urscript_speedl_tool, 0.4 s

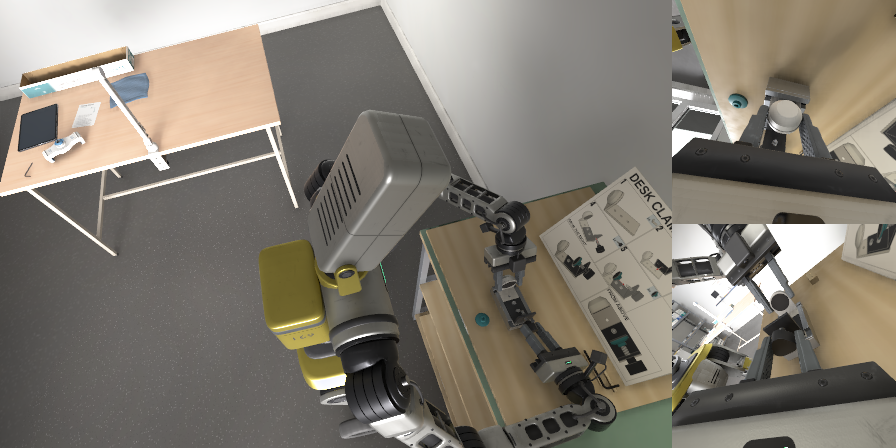R 362 1033 282, -34 23 91, 88 42 22, 31. L 330 1029 402, 10 91 -41, 97 0 24, 44. Base. Camera 1106, -10 86 51, 99 11 0

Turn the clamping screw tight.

speedl(in_tool([-0.001, -0.003, 0.000, -0.07, 0.00, -0.21]), a=5) # right
rq_move(154) # right
speedl(in_tool([0.000, 0.000, 0.000, 0.00, 0.00, 0.00]), a=5) # left
rq_move(178) # left
set_base([0.000, 0.000, 0.000])
